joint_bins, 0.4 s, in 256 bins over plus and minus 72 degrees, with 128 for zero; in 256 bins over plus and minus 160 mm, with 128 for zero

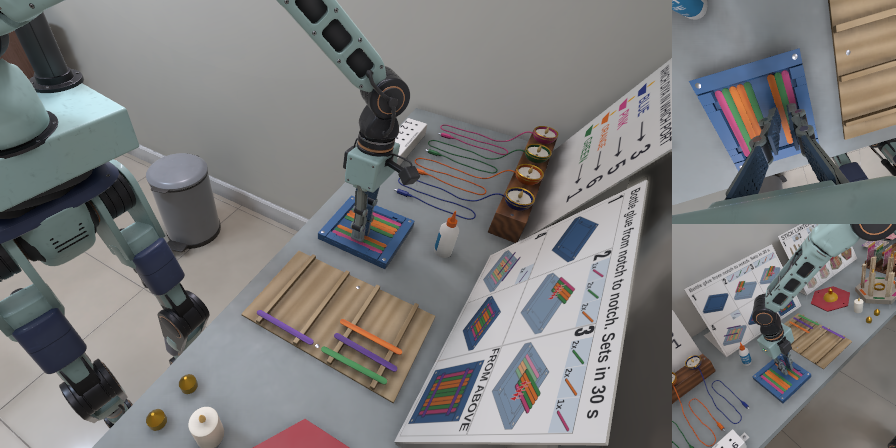R joints -43 61 2 77 -10 47 44, 460 378 35, 1 -11 -99, 12 -99 11, 14. Torso joints 429. Base. Camera 762 -125 606, -42 58 -69, 79 61 3

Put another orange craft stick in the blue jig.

133 124 129 131 128 128 124 25 128 128 128 128
